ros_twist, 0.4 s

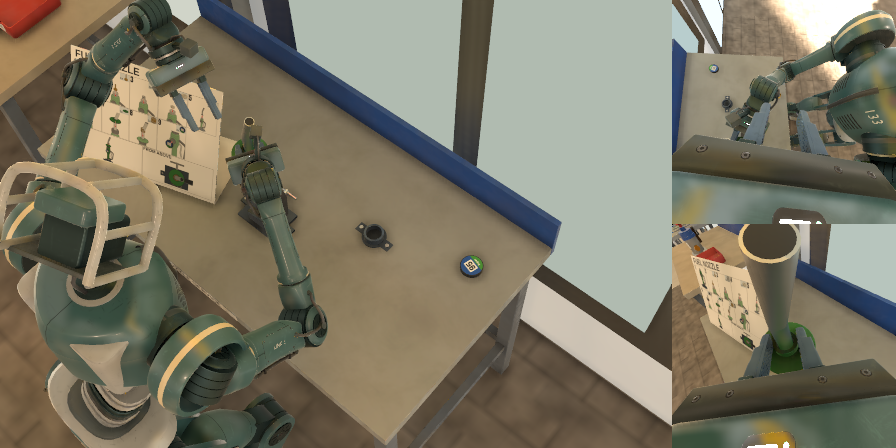R 483 118 291, 43 74 -51, 86 -50 1, 34. L 372 66 547, -18 -65 -74, -97 25 2, 38. Base. Camera -149 -858 1826, 34 39 -86, 66 -74 -8

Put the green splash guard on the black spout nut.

right_twist: {linear: {x: 0.000, y: 0.000, z: -0.037}, angular: {x: 0.00, y: 0.00, z: 0.00}}
right_gripper: {position: 0.000}
left_twist: {linear: {x: 0.000, y: 0.000, z: 0.000}, angular: {x: 0.00, y: 0.00, z: 0.00}}
left_gripper: {position: 0.038}
cmd_vel: {linear: {x: 0.000, y: 0.000}, angular: {z: 0.000}}
